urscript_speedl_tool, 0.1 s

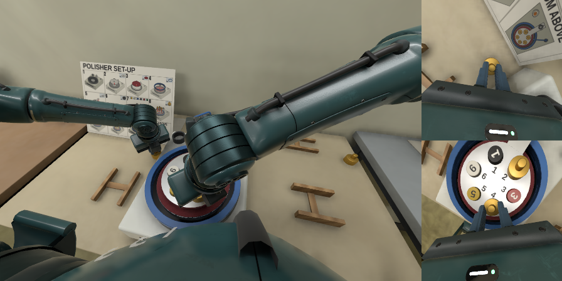R -29 320 170, -18 94 29, 84 0 54, 27. L -215 446 395, -18 94 30, 84 -1 54, 15. Base. Head 12 45. Camera 1265, 0 71 71, 100 0 0

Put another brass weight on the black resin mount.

speedl(in_tool([0.004, 0.000, -0.009, 0.00, 0.00, 0.00]), a=5) # right
rq_move(192) # right
speedl(in_tool([0.003, 0.000, -0.010, 0.00, 0.00, 0.00]), a=5) # left
rq_move(255) # left
set_base([0.000, 0.000, 0.00])
set_head([0.00, 0.00])
